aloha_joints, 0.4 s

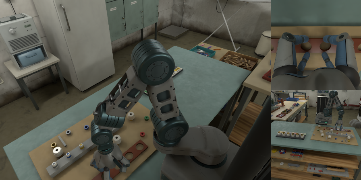R joints -38 -19 6 144 0 29 15, 321 300 33, 0 0 -100, 75 67 0, 67, tips 0 -43 156, 43 0 156, 0 43 156, -43 0 156. Torso joints 579. Base. Camera -34 474 771, 56 -54 -64, -72 -69 -4
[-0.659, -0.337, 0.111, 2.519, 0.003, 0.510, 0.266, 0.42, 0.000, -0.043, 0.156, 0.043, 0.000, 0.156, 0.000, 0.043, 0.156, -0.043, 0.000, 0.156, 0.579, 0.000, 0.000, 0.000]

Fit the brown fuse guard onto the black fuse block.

[-0.657, -0.341, -0.009, 2.495, 0.003, 0.655, 0.268, 0.32, 0.000, -0.033, 0.155, 0.027, 0.000, 0.153, 0.000, 0.027, 0.153, -0.027, 0.000, 0.153, 0.579, 0.000, 0.000, 0.000]
